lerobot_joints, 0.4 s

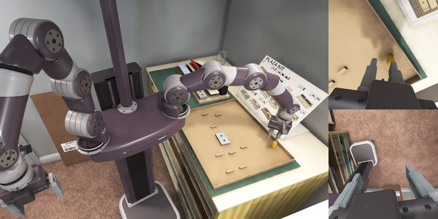R joints 44 -4 9 128 0 47 -44, 248 -369 352, 0 0 -100, 0 -100 0, 94. L joints 64 66 17 50 -1 47 59, 290 663 87, -1 0 -100, 84 54 -1, 28. Torso joints 944. Base. Camera 643 -167 919, -67 34 -66, 47 88 -2
{"right_j1.pos": 44.2, "right_j2.pos": -3.6, "right_j3.pos": 9.4, "right_j4.pos": 127.6, "right_j5.pos": 0.0, "right_j6.pos": 46.7, "right_j7.pos": -44.2, "right_grip.pos": 100, "left_j1.pos": 64.0, "left_j2.pos": 65.8, "left_j3.pos": 17.4, "left_j4.pos": 50.1, "left_j5.pos": -0.5, "left_j6.pos": 47.1, "left_j7.pos": 58.8, "left_grip.pos": 30, "t1.pos": 944.2, "forward.pos": 0.0, "left.pos": 0.0, "turn_left.pos": 0.0}

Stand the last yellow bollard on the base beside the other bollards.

{"right_j1.pos": 44.2, "right_j2.pos": -3.6, "right_j3.pos": 9.4, "right_j4.pos": 127.6, "right_j5.pos": 0.0, "right_j6.pos": 46.7, "right_j7.pos": -44.2, "right_grip.pos": 100, "left_j1.pos": 62.2, "left_j2.pos": 69.4, "left_j3.pos": 15.0, "left_j4.pos": 46.2, "left_j5.pos": 0.0, "left_j6.pos": 49.3, "left_j7.pos": 60.8, "left_grip.pos": 30, "t1.pos": 944.3, "forward.pos": -0.2, "left.pos": 0.0, "turn_left.pos": 0.0}
